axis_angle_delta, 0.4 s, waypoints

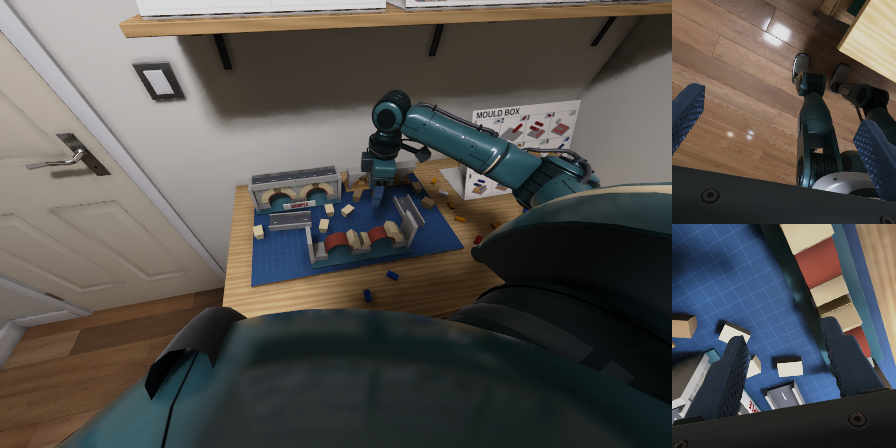R 444 -319 1010, 1 1 -100, -88 47 0, 53. L 300 301 1193, 0 0 -100, 0 -100 0, 110. Base. Head -26 50. Camera 98 -34 1408, 57 -28 -77, -44 -90 0

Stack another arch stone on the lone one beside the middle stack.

right position: 5.8 -6.3 -0.2; rotation: 0.71 -0.49 -0.51 26.2
left position: 0.0 0.0 0.0
base: 0.0 0.0 0.0
head: 0.0 -0.1
